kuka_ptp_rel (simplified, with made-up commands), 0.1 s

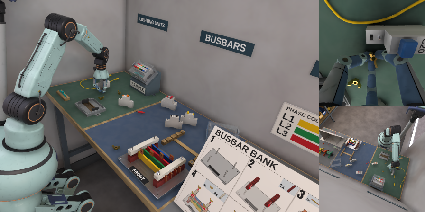R joints -27 21 96 -6 52 63, 435 226 15, 0 1 -100, 84 -54 -1, 10, tips 0 -10 146, 14 8 147, -11 6 147. Torso joints 152. Base. Camera -172 -923 654, 61 61 -50, 74 -66 9

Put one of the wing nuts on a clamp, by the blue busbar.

PTP_REL {A1 -0.12, A2 -1.02, A3 -0.61, A4 0.09, A5 1.61, A6 -0.06}
GRIP(0.3)
